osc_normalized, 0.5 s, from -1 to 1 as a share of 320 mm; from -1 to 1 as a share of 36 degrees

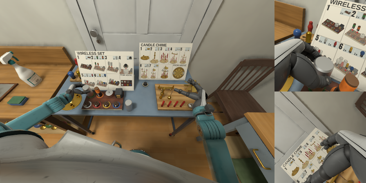R 491 -120 261, 61 79 -6, 79 -61 -6, 96, tips 15 -12 123, 21 106 124, 4 106 125. L 422 485 102, 67 -43 -60, -55 -83 -1, 40, tips 14 -19 124, 21 -73 125, 4 -76 125. Base. Camera 122 21 626, 58 17 -80, 28 -96 0

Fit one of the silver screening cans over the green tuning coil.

[0.000, 0.000, 0.000, 0.000, 0.000, 0.000, -1.00, 0.000, 0.000, 0.000, 0.000, 0.000, 0.000, 0.000, 0.000, 0.000, 0.001, -0.001, -0.065, 0.000, 0.000, 0.000, 0.49, 0.002, -0.026, -0.012, -0.001, 0.020, -0.008, 0.001, 0.013, -0.004, 0.000, 0.000, 0.000]
